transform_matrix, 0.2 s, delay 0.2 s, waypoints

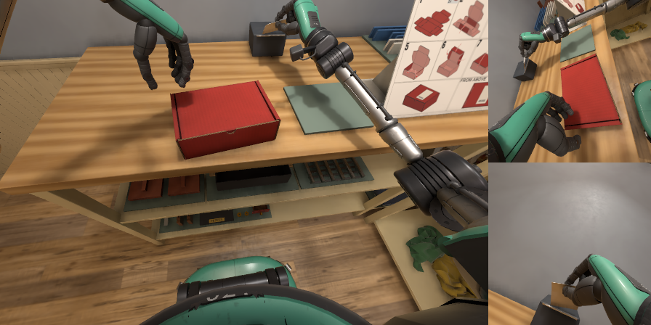R 758 -211 141, 82 38 -43, 47 -2 88, 0, tips 15 41 124, 17 53 126, 6 44 67, -10 42 59, -21 41 54. L 498 84 140, -13 22 -97, -49 84 25, 40, tips 15 -19 124, 21 -74 126, 4 -75 126, -13 -75 122, -28 -77 109. Base. Head -9 47. Camera 153 -12 354, 53 -10 -84, -15 -99 3
right matrix: -0.330 0.468 0.820 0.758 0.925 -0.016 0.381 -0.211 0.191 0.884 -0.427 0.141; gripper: 0.000; thumb: 0.015 0.041 0.124; index: 0.017 0.053 0.126; middle: 0.006 0.044 0.067; ring: -0.010 0.042 0.059; little: -0.021 0.041 0.054
left matrix: -0.865 -0.485 -0.127 0.498 -0.502 0.837 0.220 0.084 0.000 0.254 -0.967 0.140; gripper: 0.040; thumb: 0.015 -0.019 0.124; index: 0.021 -0.074 0.126; middle: 0.004 -0.075 0.126; ring: -0.013 -0.075 0.122; little: -0.028 -0.077 0.109
base: 0.000 0.000 0.000
head: -0.151 0.821

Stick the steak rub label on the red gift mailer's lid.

right matrix: -0.334 0.464 0.820 0.737 0.923 -0.015 0.385 -0.210 0.191 0.886 -0.423 0.156; thumb: 0.016 0.045 0.123; index: 0.017 0.049 0.124; middle: 0.006 0.044 0.066; ring: -0.010 0.041 0.060; little: -0.021 0.040 0.054
left matrix: -0.864 -0.488 -0.122 0.498 -0.503 0.836 0.218 0.084 -0.005 0.250 -0.968 0.141; thumb: 0.015 -0.020 0.124; index: 0.021 -0.075 0.126; little: -0.028 -0.076 0.109
head: -0.155 0.808
